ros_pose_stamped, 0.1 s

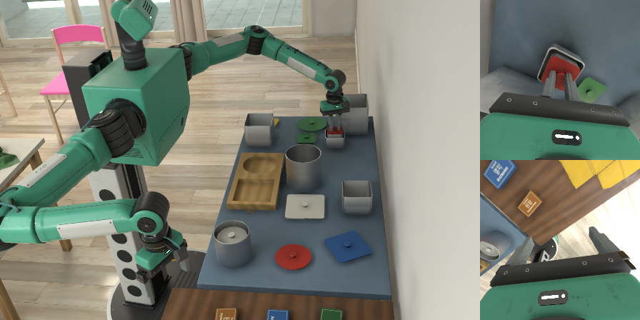R 357 -584 261, 0 1 -100, -35 -94 -1, 110. L 605 509 78, 1 -1 -100, -91 -42 0, 18. Base. Camera 839 -1334 1131, -28 79 -54, 96 28 -9
right_pose: {position: {x: 0.3573, y: -0.5835, z: 0.2608}, orientation: {x: -0.984, y: 0.176, z: 0.000, w: 0.004}}
right_gripper: {position: 0.1100}
left_pose: {position: {x: 0.6050, y: 0.5093, z: 0.0777}, orientation: {x: 0.841, y: -0.540, z: 0.007, w: 0.002}}
left_gripper: {position: 0.0181}
base: {forward: 0.0000, left: 0.0000, turn_left: 0.000}

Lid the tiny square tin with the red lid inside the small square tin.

right_pose: {position: {x: 0.3572, y: -0.5836, z: 0.2607}, orientation: {x: -0.984, y: 0.176, z: 0.001, w: 0.004}}
left_pose: {position: {x: 0.6056, y: 0.5089, z: 0.0595}, orientation: {x: 0.841, y: -0.541, z: 0.007, w: 0.002}}
left_gripper: {position: 0.0003}
